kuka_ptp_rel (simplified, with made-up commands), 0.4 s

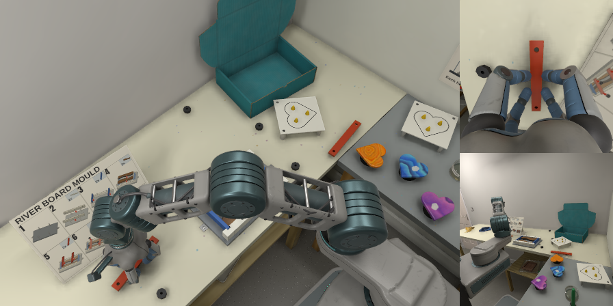R joints -8 -42 54 71 0 55 78, 541 396 26, 1 0 -100, 88 -48 1, 34, tips 0 -26 158, 27 0 158, 0 27 158, -27 0 158. Torso joints 522. Base. Camera 111 435 1049, 43 -35 -83, -65 -76 -1

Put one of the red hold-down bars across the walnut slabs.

PTP_REL {A1 0.05, A2 0.01, A3 -0.27, A4 0.05, A5 0.01, A6 0.19, A7 -0.07}
GRIP(14.2)
SET_thumb({thumb_x 0.0, thumb_y 24.2, thumb_z -13.7})
SET_index({index_x -35.9, index_y 0.0, index_z -25.5})
SET_middle({middle_x 0.0, middle_y -35.1, middle_z -25.5})
SET_ring({ring_x 35.2, ring_y 0.0, ring_z -25.5})
